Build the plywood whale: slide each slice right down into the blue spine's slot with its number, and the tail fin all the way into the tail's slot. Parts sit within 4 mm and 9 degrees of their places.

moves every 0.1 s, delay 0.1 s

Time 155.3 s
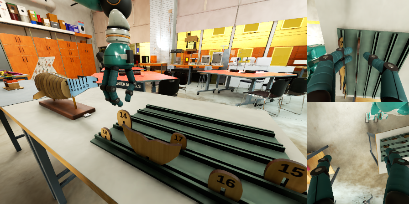C520 R591432208501600500424501565126t500425646i512574647m488574647e563404145 L476525331498600497550503586026t500522645i512479647m488479647e408439320 E541520

hold
hold
L500509500t500496501i500506500m500505500
L499517500501501499500
L499519501t500496500m500505500
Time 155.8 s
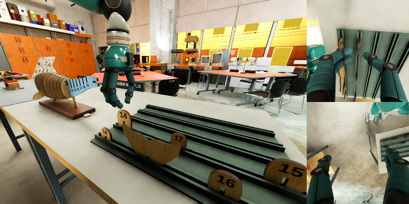C520 R591432208501600500424501565126t500425646i512574647m488574647e563404145 L475529331499600497551503586020t500520646i512483647m488482647e409440321 E541520

L500515501t500494500i500506500m500505500
L500511500t500494500i500506500m500505500
L500506500i500506500m500505500
L500503500t500495500i500506500m500505500
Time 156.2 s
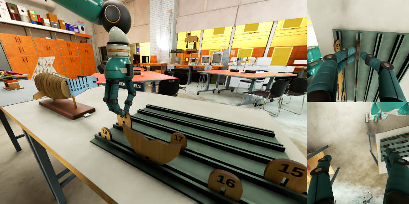C520 R591432208501600500424501565126t500425646i512574647m488574647e563404145 L475534331499600498551502586008t500513646i512489647m488487647e410442322 E541520

L500502500t500494500i500506500m500505500
Li500506500m500505500
L500500500t500500499i500501499m500505500
L500499500t500494497i500506497m500504498
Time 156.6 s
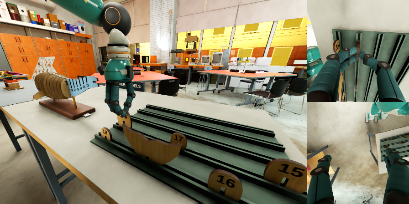C520 R591432208501600500424501565126t500425646i512574647m488574647e563404145 L475534331499600498551502586003t500511647i512491648m488491647e410442322 E541520

L500498500t500483491i500514493m500511494
L500492500t500474486i500520490m500517491
L500484500t500473485i500521489m500519490
L500472500500497500500
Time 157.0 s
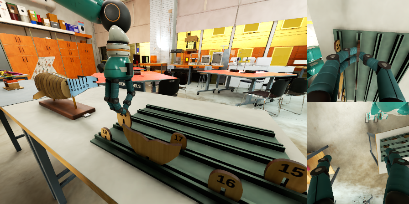C520 R591432208501600500424501565126t500425646i512574647m488574647e563404145 L475532331499600498551502586000t500509645i512492647m488492646e409441322 E541520

L500461500500493500500t500475486i500522489
L500450501499487500500
L500443501499481500500
L498441502499476500500e489490489
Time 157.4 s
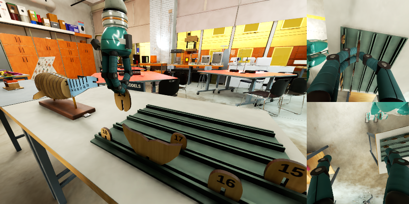C520 R591432208501600500424501565126t500425646i512574647m488574647e563404145 L475510331500600497534503594000t500509645i512492647m488492646e403438317 E541520

L493442505499473500500e489491489
L482450511498472500500
L470462518498471500500
L460478524498471500500
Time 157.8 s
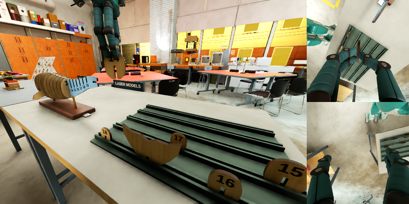C520 R591432208501600500424501565126t500425646i512574647m488574647e563404145 L468489336503600496493505600000t500509645i512492647m488492646e396438312 E541520

L455491526498471500500
L453499528499471500500
L453503528499472501500
L451505529499471501500
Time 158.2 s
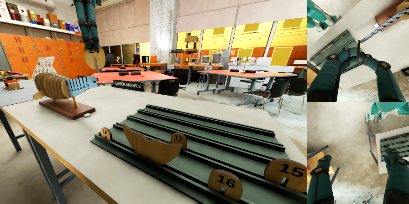C520 R591432208501600500424501565126t500425646i512574647m488574647e563404145 L448487348506600494452508588000t500509645i512492647m488492646e387445307 E541520

L450506530499472500500
L448506531499474500500e489512492
L449506530500477501500
L456507526500481501500
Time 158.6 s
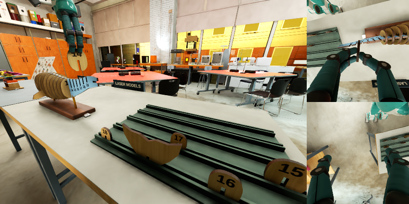C520 R591432208501600500424501565126t500425646i512574647m488574647e563404145 L426489361508600495422509563000t500509645i512492647m488492646e382450303 E541520

L464507521500487501500
L476507514500493500500
L486507508500497500500
L494506504
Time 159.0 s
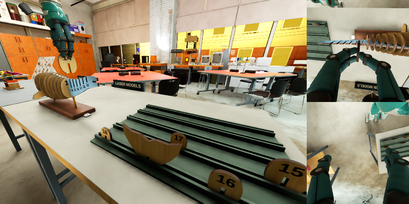C520 R591432208501600500424501565126t500425646i512574647m488574647e563404145 L415492367509599495415510551000t500509645i512492647m488492646e381450302 E541520

L499505502501500501500
L501504500
L500503500
hold
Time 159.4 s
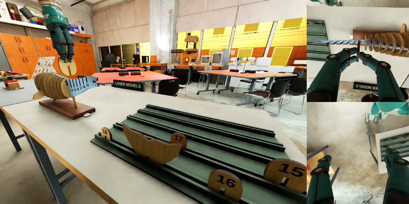C520 R591432208501600500424501565126t500425646i512574647m488574647e563404145 L414494368508600496415509551000t500509645i512492647m488492646e381450302 E541520

L500501500
hold
hold
hold
L500502499501498501500
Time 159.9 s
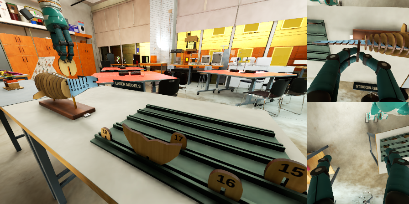C520 R591432208501600500424501565126t500425646i512574647m488574647e563404145 L414495368508600496415509551000t500509645i512492647m488492646e381450302 E541520

L499504498502497502500
L499506499
L499507500
L500510500
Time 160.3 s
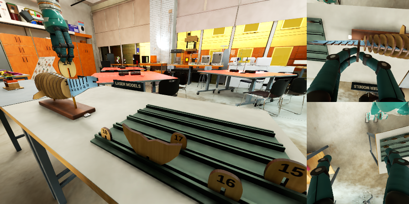C520 R591432208501600500424501565126t500425646i512574647m488574647e563404145 L414496367506600498413506549000t500509645i512492647m488492646e380451301 E541520

L500513500
L500515500
L500515500e498505499
L500514500
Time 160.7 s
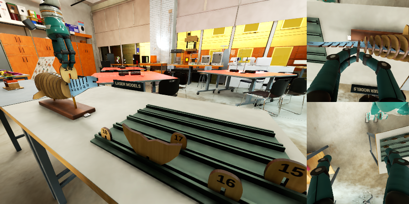C520 R591432208501600500424501565126t500425646i512574647m488574647e563404145 L414503367506600498413506549000t500509645i512492647m488492646e379452301 E541520

L500511500
L500511500
L500510500
L500509500
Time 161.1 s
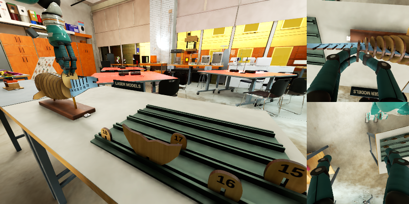C520 R591433208501600500424501565126t500425646i512574647m488574647e563404145 L414508367506600498413506549000t500509645i512492647m488492646e379453300 E541520

L500508500
L500506500
L500505500
hold
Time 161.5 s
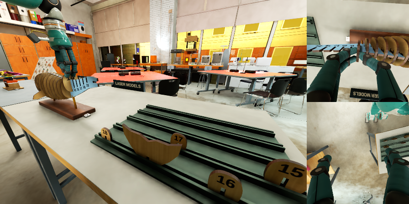C520 R591433208501600500424501565126t500425646i512574647m488574647e563404145 L414511367506600498413506549000t500509645i512492647m488492646e379453300 E541520

hold
hold
L500501500t500487494i500512495m500510495
Lt500501500i500501500m500501500
Lt500502500i500499500m500499500
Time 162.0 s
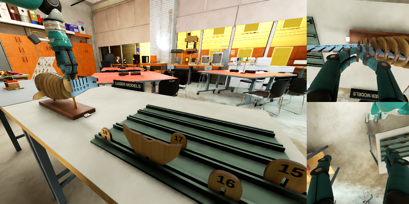C520 R591433208501600500424501565126t500425646i512574647m488574647e563404145 L414511367506600498413506549001t500510645i512492647m488491646e379453300 E541520

L500499500t500502500i500497500m500497500
L500491500t500502499i500496499m500496499
L501482499500501500500t500507499i500490499m500492499
L506471497500504500500t500511500i500489499m500490500
